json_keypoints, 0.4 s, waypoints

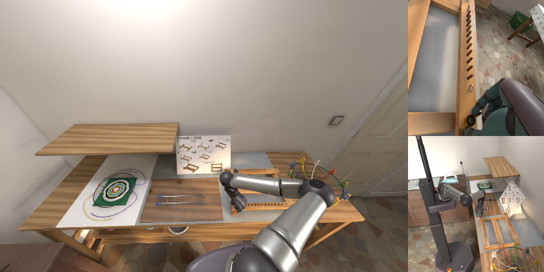R 380 -123 79, 11 14 -98, -62 -76 -18, 11, tips 14 28 124, 15 65 125, 6 44 74, -10 40 67, -22 39 60. Base. Camera 28 136 889, 78 -15 -60, -19 -98 0
{"arm": {"points": [366.4, -139.2, 197.4, 389.3, -111.0, 82.0, 370.2, -134.5, 76.5], "thumb": [14.0, 28.3, 124.4], "index": [15.4, 64.6, 125.4], "middle": [6.4, 43.5, 74.5], "ring": [-9.8, 40.2, 66.5], "little": [-21.6, 39.0, 60.0]}, "base": [0.0, 0.0, 0.000]}

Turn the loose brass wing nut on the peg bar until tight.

{"arm": {"points": [357.6, -116.2, 197.4, 392.8, -123.4, 81.9, 363.5, -117.4, 76.6], "thumb": [15.5, 28.4, 124.2], "index": [15.2, 64.4, 125.2], "middle": [6.4, 43.5, 74.6], "ring": [-9.9, 40.2, 66.9], "little": [-21.0, 38.8, 59.7]}, "base": [-0.1, 0.0, 0.000]}
